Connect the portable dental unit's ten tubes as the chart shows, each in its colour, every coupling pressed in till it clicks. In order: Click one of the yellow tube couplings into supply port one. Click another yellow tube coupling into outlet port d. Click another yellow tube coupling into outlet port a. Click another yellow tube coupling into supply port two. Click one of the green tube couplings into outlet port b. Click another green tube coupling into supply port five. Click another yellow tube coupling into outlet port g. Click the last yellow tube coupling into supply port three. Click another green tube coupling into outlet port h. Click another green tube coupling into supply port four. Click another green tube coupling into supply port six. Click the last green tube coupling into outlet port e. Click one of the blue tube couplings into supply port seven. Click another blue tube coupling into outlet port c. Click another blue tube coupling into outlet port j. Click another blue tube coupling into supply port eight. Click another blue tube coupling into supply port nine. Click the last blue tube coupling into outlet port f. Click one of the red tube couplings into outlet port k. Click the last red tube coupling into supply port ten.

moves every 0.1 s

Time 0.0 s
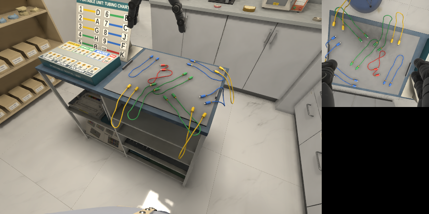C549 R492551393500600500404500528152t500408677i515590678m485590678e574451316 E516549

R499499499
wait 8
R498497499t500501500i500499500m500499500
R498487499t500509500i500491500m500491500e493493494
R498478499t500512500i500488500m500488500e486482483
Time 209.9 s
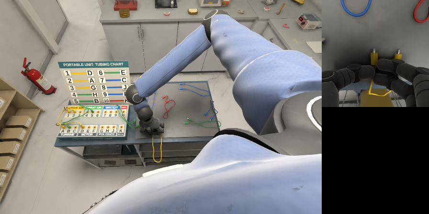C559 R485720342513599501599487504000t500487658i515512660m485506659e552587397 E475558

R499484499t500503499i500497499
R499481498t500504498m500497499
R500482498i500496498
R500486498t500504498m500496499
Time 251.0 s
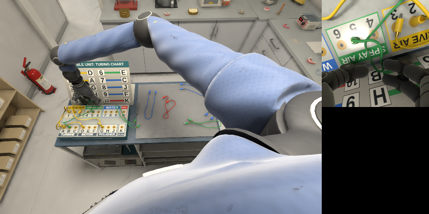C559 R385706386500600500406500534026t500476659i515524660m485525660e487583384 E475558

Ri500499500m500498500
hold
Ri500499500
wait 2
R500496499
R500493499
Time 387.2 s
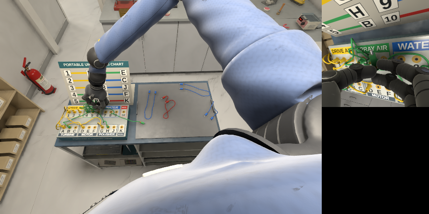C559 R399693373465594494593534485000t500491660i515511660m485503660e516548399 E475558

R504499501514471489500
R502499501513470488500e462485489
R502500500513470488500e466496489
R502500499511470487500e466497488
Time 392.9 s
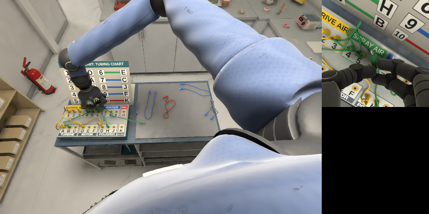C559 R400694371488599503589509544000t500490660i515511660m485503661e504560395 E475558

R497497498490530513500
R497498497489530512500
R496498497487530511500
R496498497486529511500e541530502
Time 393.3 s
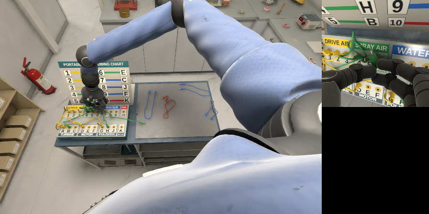C559 R398693371471596496596529496000t500490660i515511660m485503661e522572398 E475558

R496499498485529511500e541530500
R496499498484528510500
R496500498482527509500
R496500498481527509500
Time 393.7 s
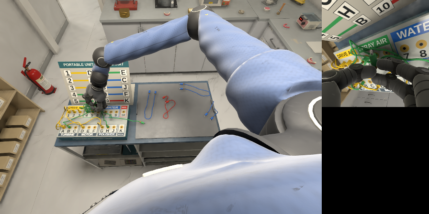C559 R396693370455588489579534449000t500490660i515511660m485503661e538586397 E475558

R496501497480526509500
R496501497479525508500
R496502498477524508500
R496503498476524508500
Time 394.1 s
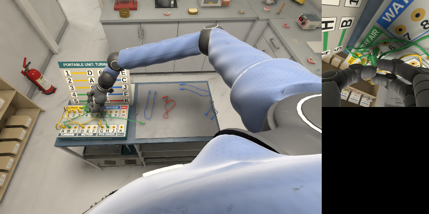C559 R393693370439578483548518414000t500490660i515511660m485503661e552601392 E475558

R497503498476523507500
R497503498476521506500
R497504498476519506500
R497505498479515505500e515525484
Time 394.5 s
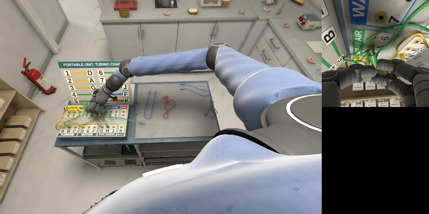C559 R392695369426563478514481403000t500490660i515511660m485503661e563618383 E475558

R496508499486510503500
R495508499492506502500
Rt500512492i500490495m500491494
R499501498t500509495i500493497m500494496
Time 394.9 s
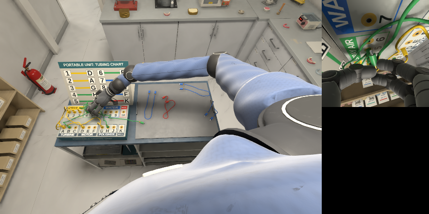C559 R390698369423559477507471405000t500490660i515511660m485503661e563622381 E475558

Rt500507496i500494498m500495497
R500499499500500500500
Ri500494497
R500501499t500505496i500495497m500496497
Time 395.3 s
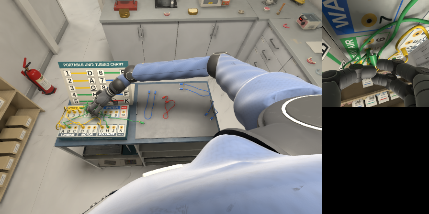C559 R390698369423559477507471405000t500490660i515511661m485503661e563622381 E475558

R501505499t500504497i500496498m500497498
R502508499
R501508499
R500507498
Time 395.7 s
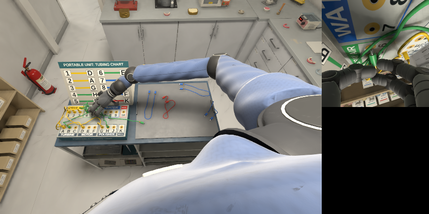C559 R391701370423559477507471405000t500490660i515511661m485503661e563623380 E475558

R500507498
R500507498
R501506498
R503503499
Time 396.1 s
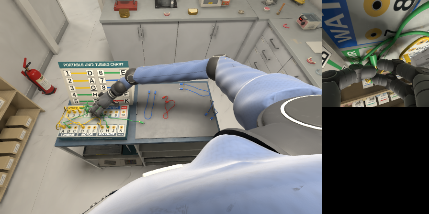C559 R391703370422559477507471404000t500490660i515511660m485503661e563625380 E475558

R505501499
R508499500t500505497
R512497501i500495498m500496498
R514496500t500506496m500496497
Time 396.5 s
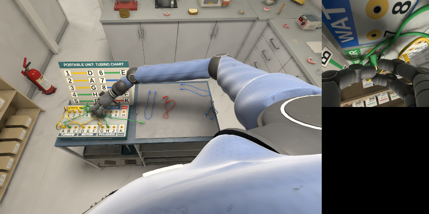C559 R393701371422559477507471404000t500490660i515512662m485503661e566624380 E475558

R513499499i500493496m500495497
R511501499t500507495
hold
Rt500508495i500492496m500494497
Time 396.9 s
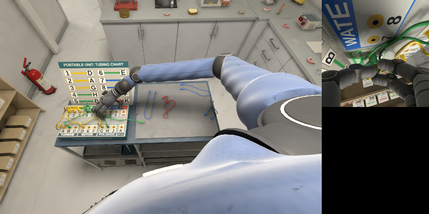C559 R397701371422558477507471404000t500490659i515513662m485504660e570623380 E475558

hold
Rt500509495i500491495m500493497
Rt500509494m500492496
R497503500t500510494i500490495
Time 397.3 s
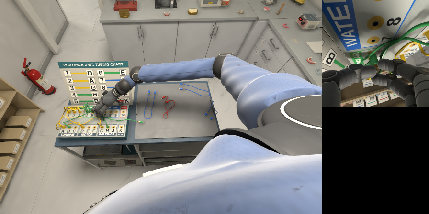C559 R397701371422558477507471404000t500490659i515513662m485504660e569623380 E475558

R497505501
R498507501
R499508500t500511493i500489494m500491495
R500510499
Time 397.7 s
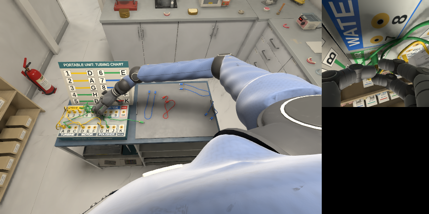C559 R396702372422558477507471404000t500490659i515514663m485503660e568623380 E475558

R502510497t500512492i500487492
R503510496
Rt500513492i500486492m500490494
hold
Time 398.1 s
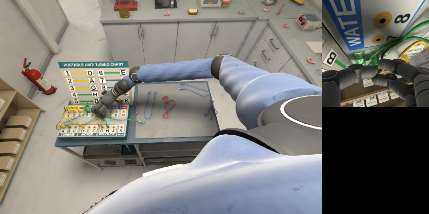C559 R395702373422558477507471404000t500490659i515514663m485503660e568623380 E475558

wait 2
R504509496
hold
R503511496
hold
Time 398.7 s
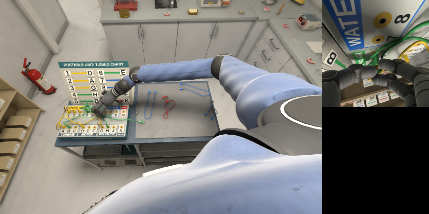C559 R395702373422558477507471404000t500490659i515514663m485503660e568623380 E475558

R504512496
hold
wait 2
R504511496
R504512496
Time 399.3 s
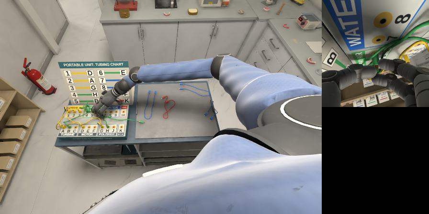C559 R395702373422558477507471404000t500490659i515514663m485503660e568623380 E475558

hold
R504513496
R504514496
hold
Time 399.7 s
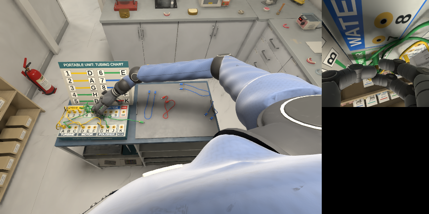C559 R395702373422558477507471404000t500491659i515514663m485504660e567624380 E475558

hold
R504510495
R504507494
R503504494
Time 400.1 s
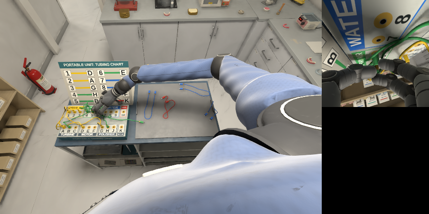C559 R396702373422558477507471404000t500491659i515514663m485504660e568623380 E475558

R503502493
hold
R502504495
R502506496
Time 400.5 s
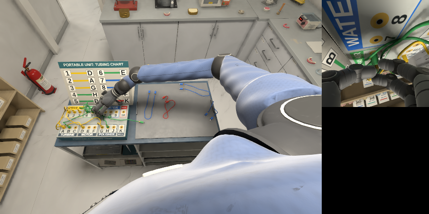C559 R396701371422558477507472404000t500490659i515514663m485504660e568623380 E475558

R502508496
R502509496
R502511496
hold
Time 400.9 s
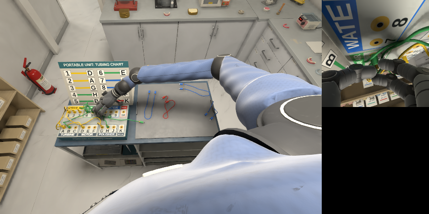C559 R396703372422558477507472404000t500491659i515514663m485504660e568624380 E475558

R501508497
hold
hold
R501504496t500511493i500488492m500492495
R501501496t500501497i500496495m500503498
